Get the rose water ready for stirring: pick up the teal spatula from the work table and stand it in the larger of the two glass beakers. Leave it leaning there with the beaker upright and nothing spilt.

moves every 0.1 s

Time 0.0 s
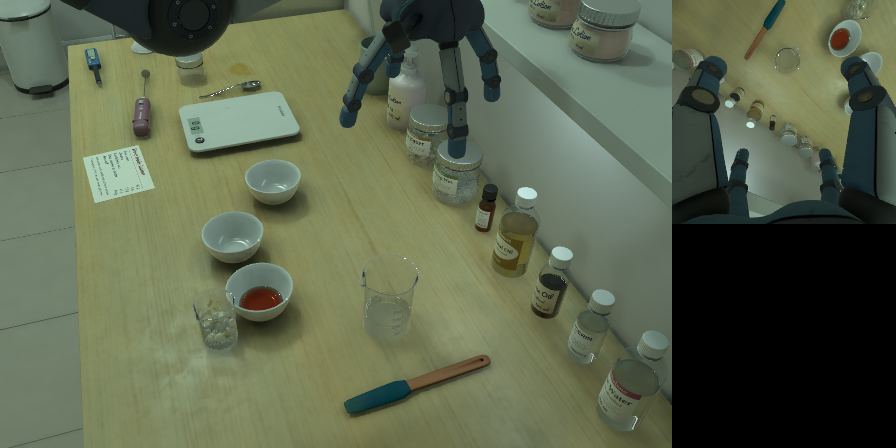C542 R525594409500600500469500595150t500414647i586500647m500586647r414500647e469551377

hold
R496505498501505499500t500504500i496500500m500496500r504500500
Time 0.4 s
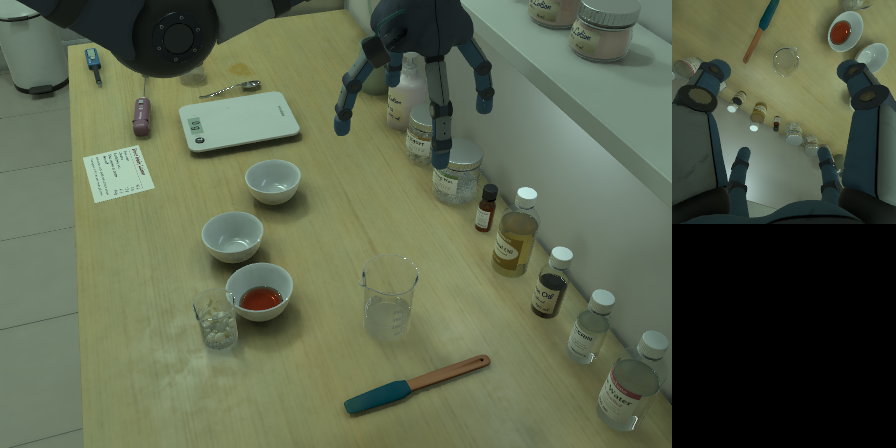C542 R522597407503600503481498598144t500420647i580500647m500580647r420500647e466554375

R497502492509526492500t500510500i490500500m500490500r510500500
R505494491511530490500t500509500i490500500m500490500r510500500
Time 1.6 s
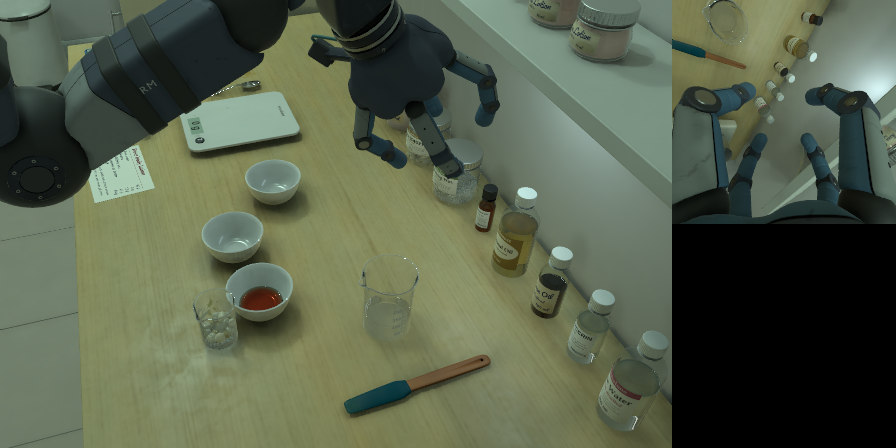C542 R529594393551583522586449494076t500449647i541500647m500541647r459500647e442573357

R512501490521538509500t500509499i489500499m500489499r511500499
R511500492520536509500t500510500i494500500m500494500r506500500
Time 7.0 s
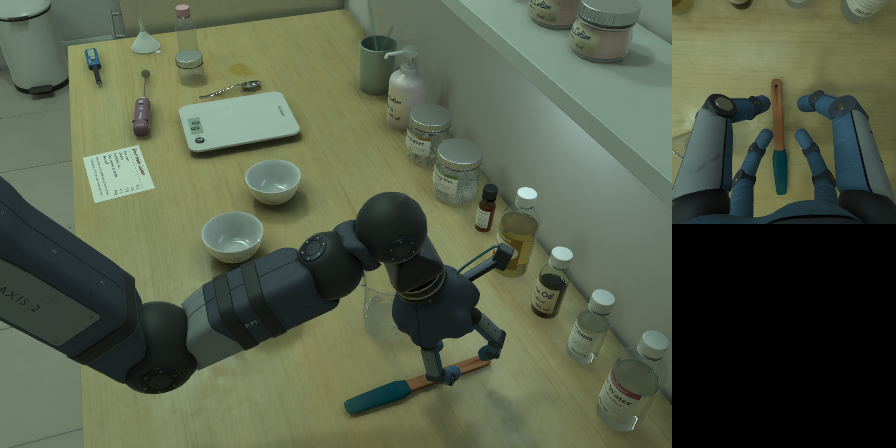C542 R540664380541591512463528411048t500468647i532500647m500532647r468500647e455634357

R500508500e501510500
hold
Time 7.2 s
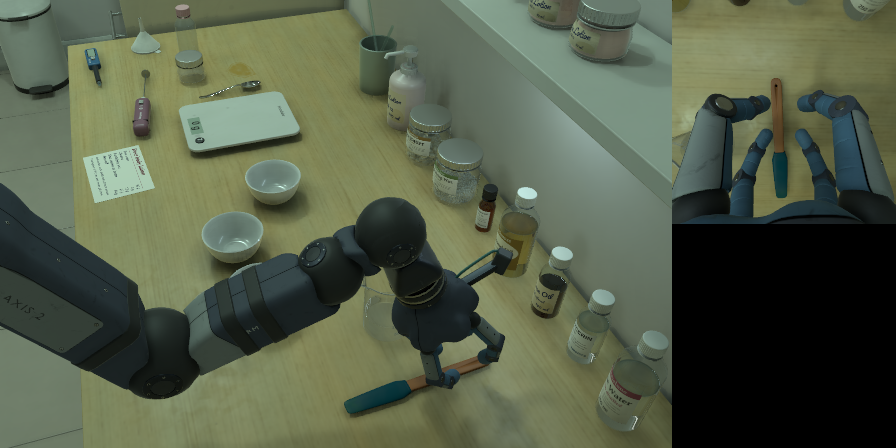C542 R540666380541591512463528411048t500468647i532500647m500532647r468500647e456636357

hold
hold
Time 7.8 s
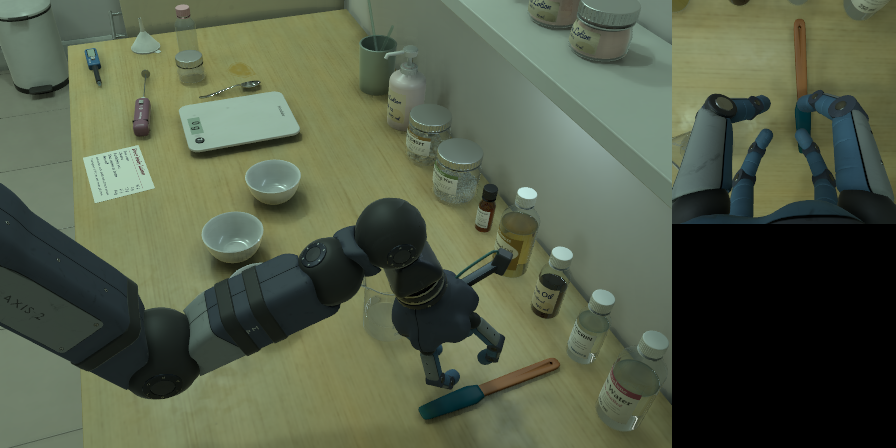C542 R540666380541591511463528411048t500468647i532500647m500532647r468500647e456636357

B520499500
B527498500
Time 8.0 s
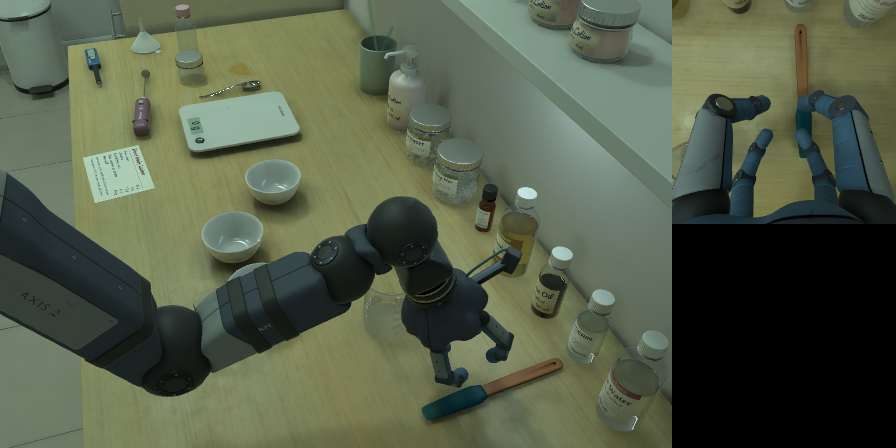C542 R545666381541591512463528411048t500468647i532500647m500532647r468500647e459637358

B523499500
hold
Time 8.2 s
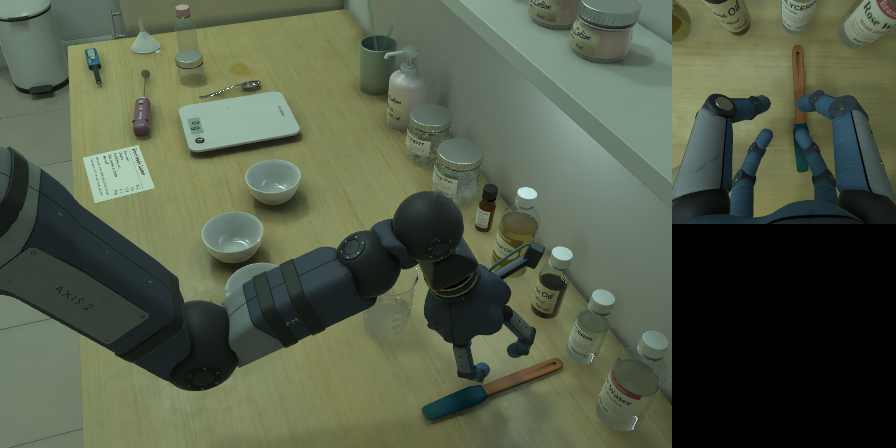C542 R550666383541591512463528411048t500468647i532500647m500532647r468500647e464636359

hold
hold
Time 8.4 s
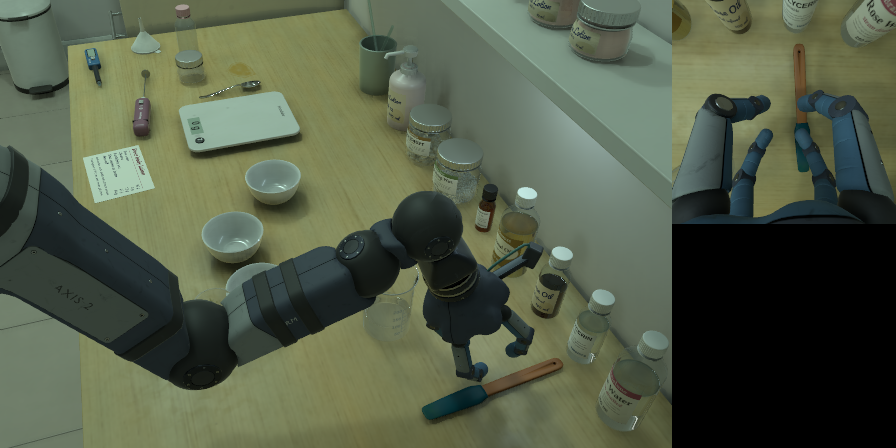C542 R549666382540591511463528411048t500468647i532500647m500532647r468500647e465636359

hold
hold
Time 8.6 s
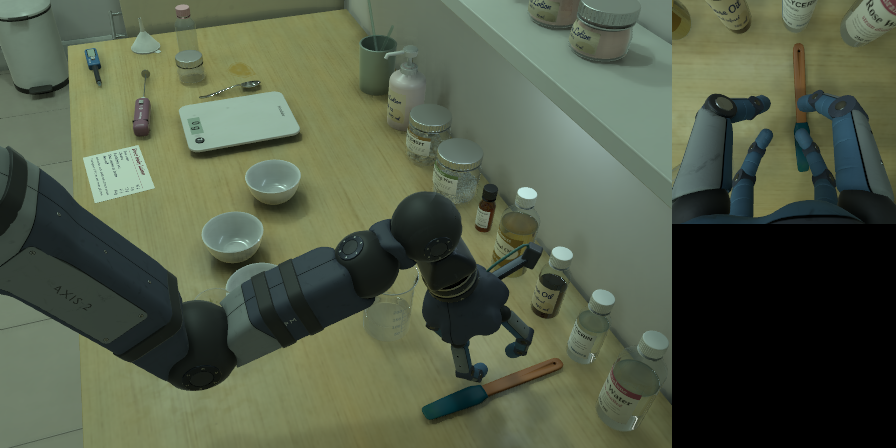C542 R549666382541591512463528411048t500468647i532500647m500532647r468500647e465636359

hold
hold
hold
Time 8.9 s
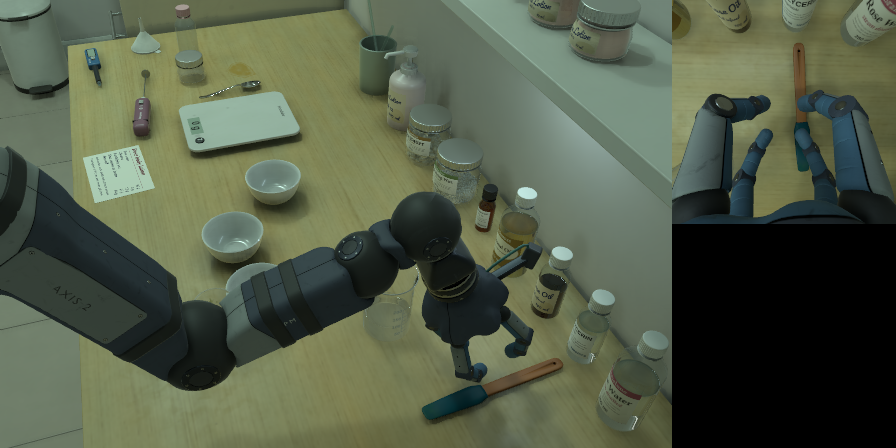C542 R549666382541591512463528411048t500468647i532500647m500532647r468500647e465636359

R501500498497494498500
R502500495494487497500
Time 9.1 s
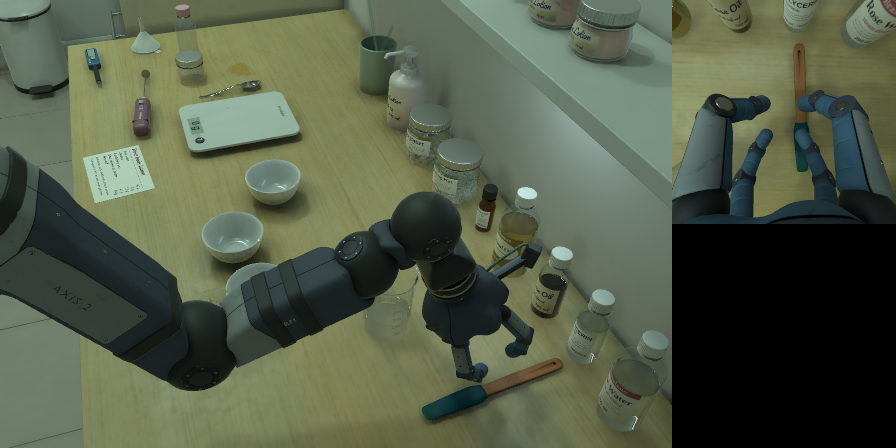C542 R550666382541590511467527410048t500468647i532500647m500532647r468500647e464637359

R502500492490480495500
R503500491487475494500
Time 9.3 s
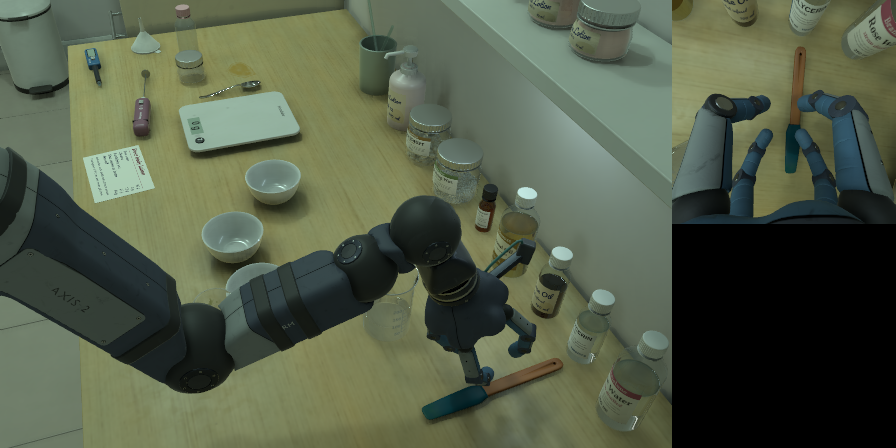C542 R550666381543590511481521404048t500468647i532500647m500532647r468500647e464637358

R503500490485471493500
R504500490485470493500
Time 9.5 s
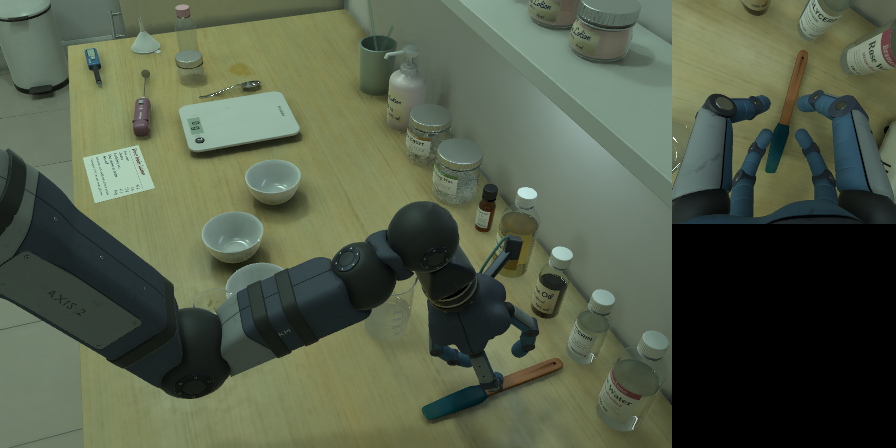C542 R551666378545589510503510401048t500468647i532500647m500532647r468500647e463638357

R504500489484470493500
R504500488483470493500
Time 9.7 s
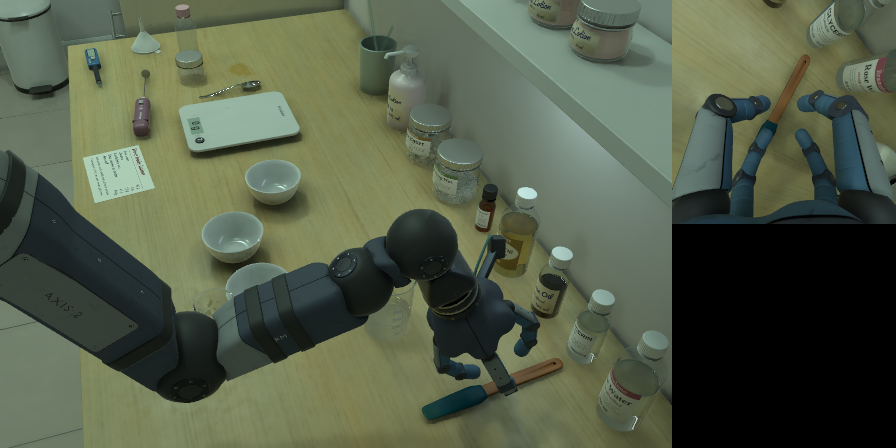C542 R552666376547588510525498403048t500468647i532500647m500532647r468500647e462638356

R504500488482469493500
R504500489482470493500
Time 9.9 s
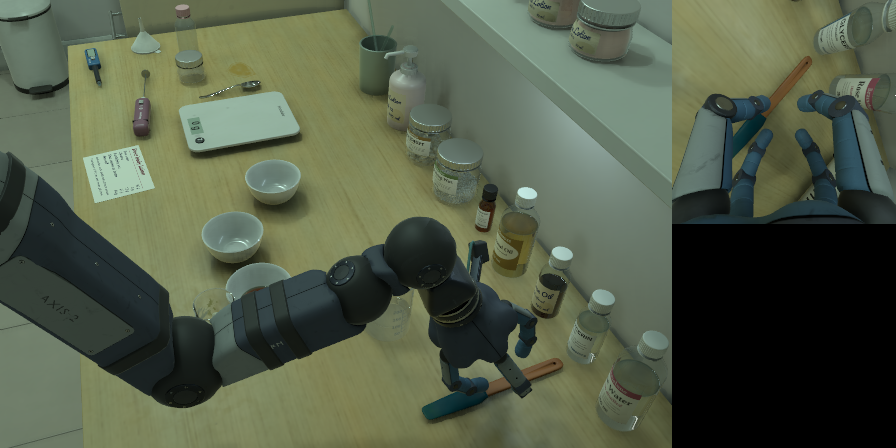C542 R553666374549587510546483413048t500468647i532500647m500532647r468500647e461639355

R504500489482471493500
R504500490483472493500
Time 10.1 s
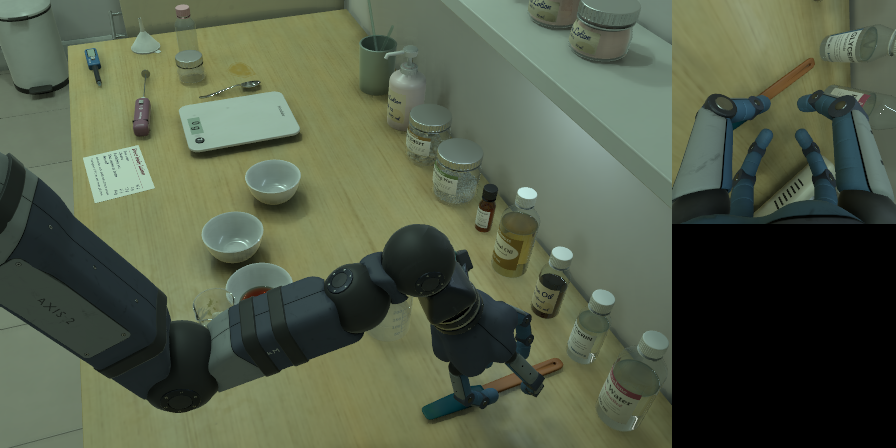C542 R554666371552585509563470428048t500468647i532500647m500532647r468500647e461639354

R503501491485476494500
R503500492487480495500
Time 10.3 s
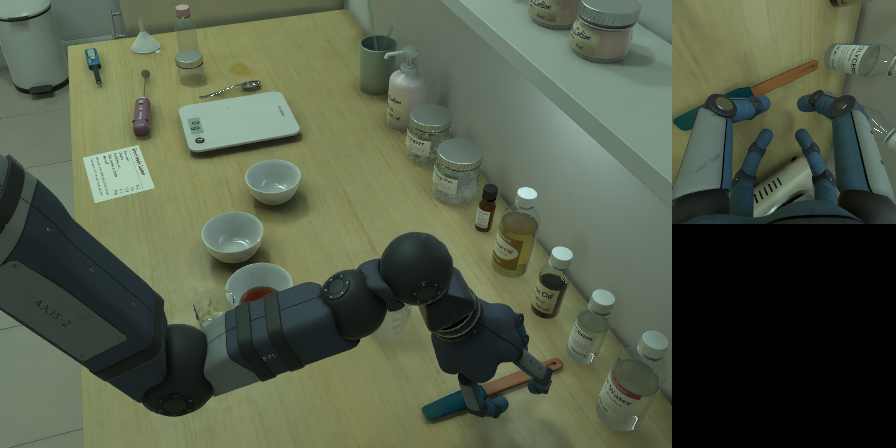C542 R554666369554584509573459445048t500468647i532500647m500532647r468500647e460640354

R502500493490485497500
R502500496493490498500
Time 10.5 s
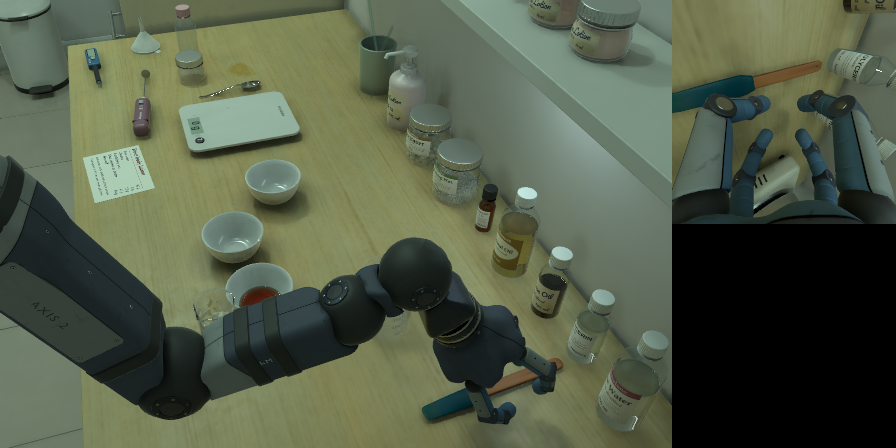C542 R555666368555583508578453458048t500468647i532500647m500532647r468500647e459640353

R501500498497495499500
hold
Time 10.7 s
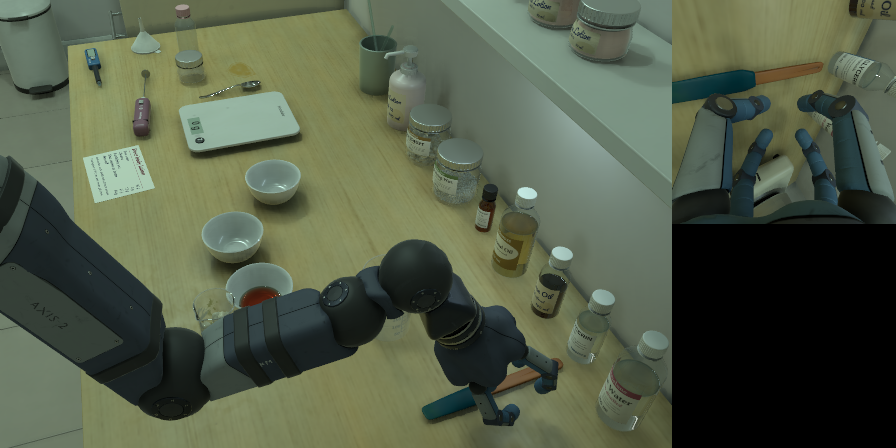C542 R555666367555583508579451463048t500468647i532500647m500532647r468500647e459640353

hold
hold
hold
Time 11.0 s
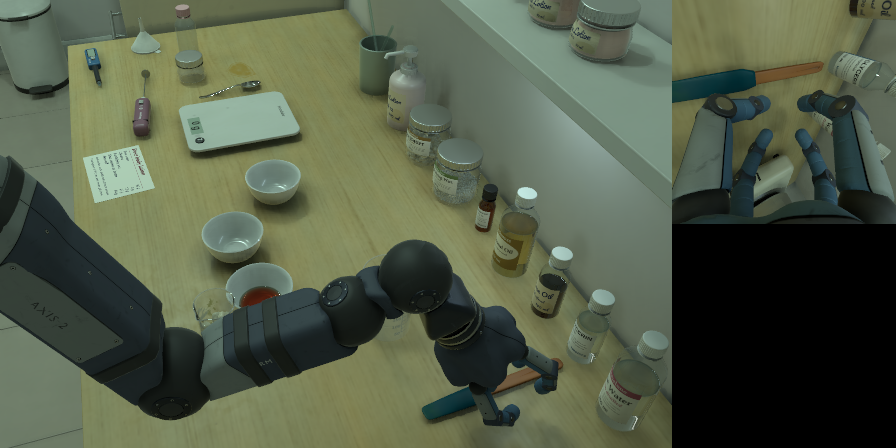C542 R555666367555583508579451463048t500468647i532500647m500532647r468500647e459640353

Re502506502
Re504510502
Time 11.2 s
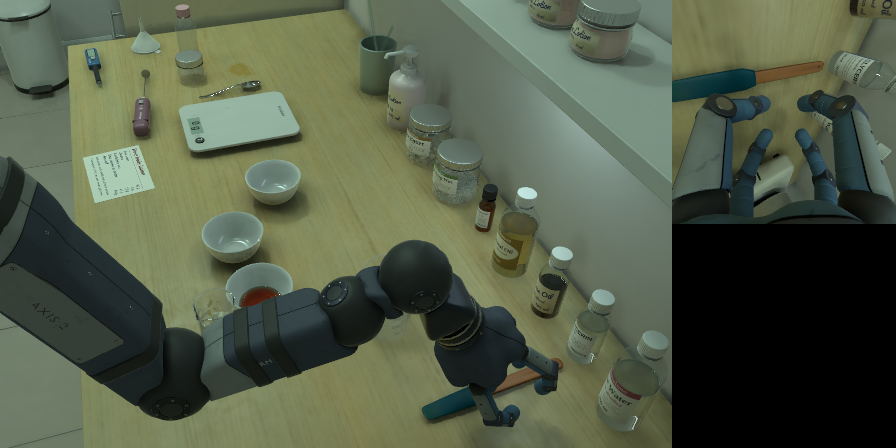C542 R555666367555583508579451463048t500468647i532500647m500532647r468500647e459641353

Re505510501
hold
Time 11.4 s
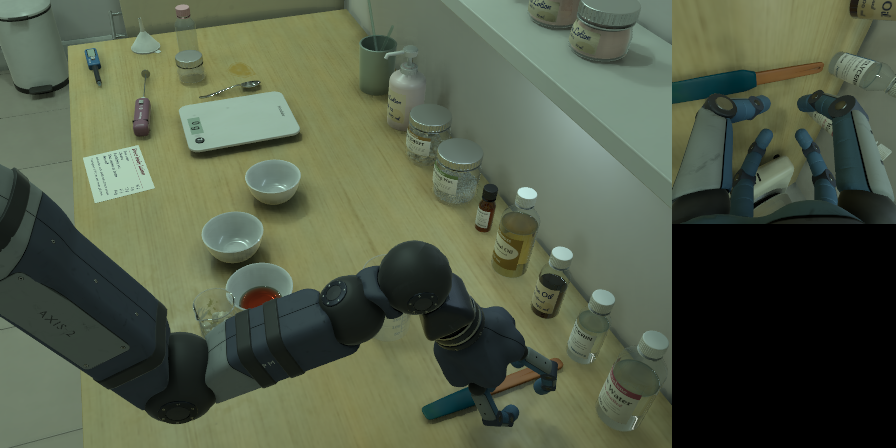C542 R555666367555583508579451463048t500468647i532500647m500532647r468500647e460643354

hold
hold
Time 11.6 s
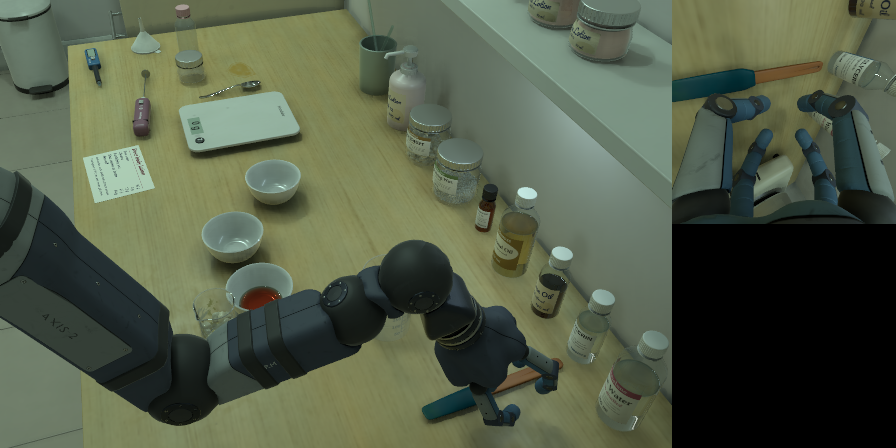C542 R555666367555583508579451463048t500468647i532500647m500532647r468500647e461643354

hold
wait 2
B504500500
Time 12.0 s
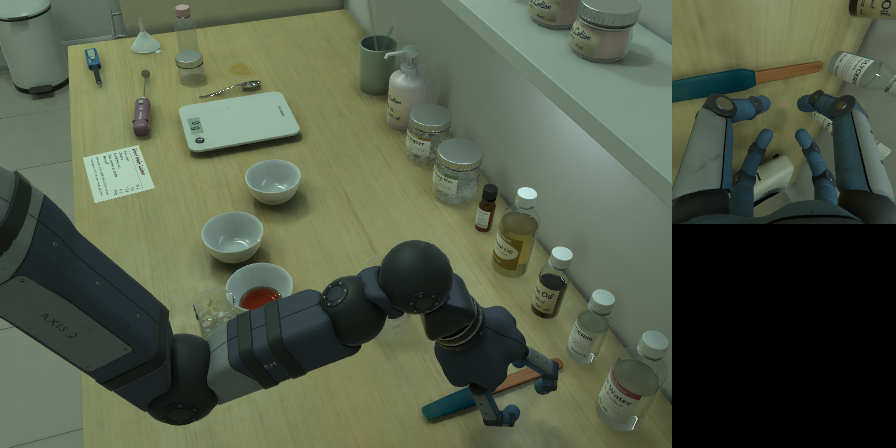C542 R555666367555583508579451463048t500468647i532500647m500532647r468500647e461643353

B515499500
B524498500
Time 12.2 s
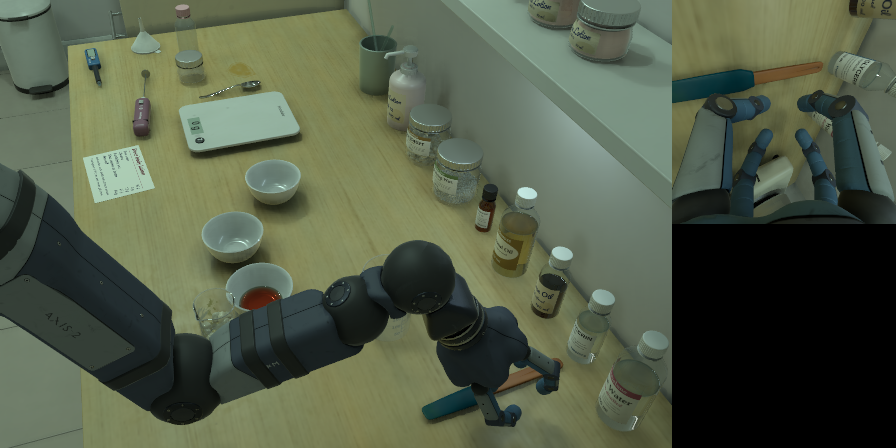C542 R557666368555583508579451463048t500468647i532500647m500532647r468500647e463643354

B523498500
B513499500
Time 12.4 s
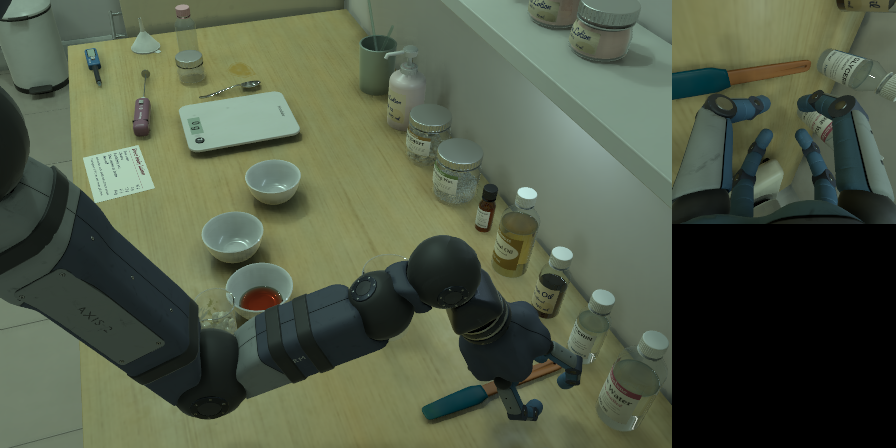C542 R564666369556583508579451463048t500468647i532500647m500532647r468500647e468643355

hold
hold
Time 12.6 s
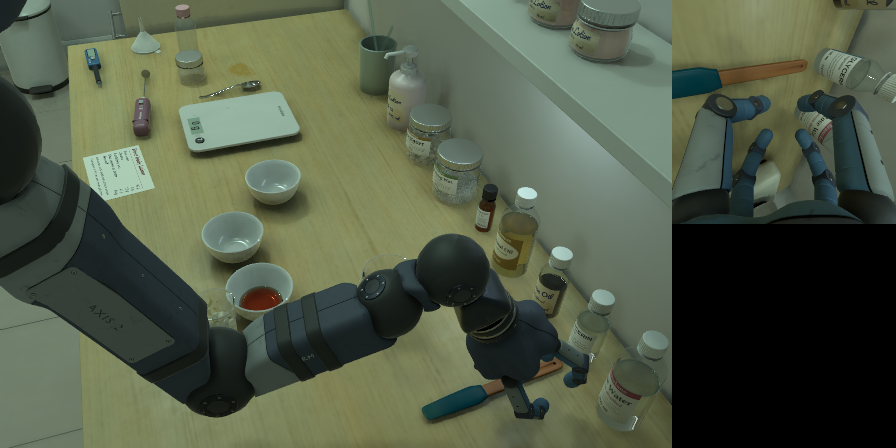C542 R564666370555583508579451463048t500468647i532500647m500532647r468500647e469643356

hold
hold
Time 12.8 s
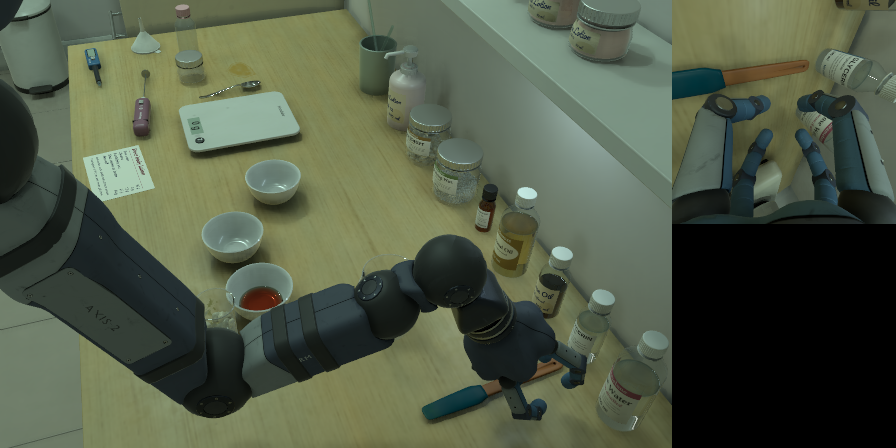C542 R564666369555583508579451463048t500468647i532500647m500532647r468500647e469643356

hold
R502503504499500506500
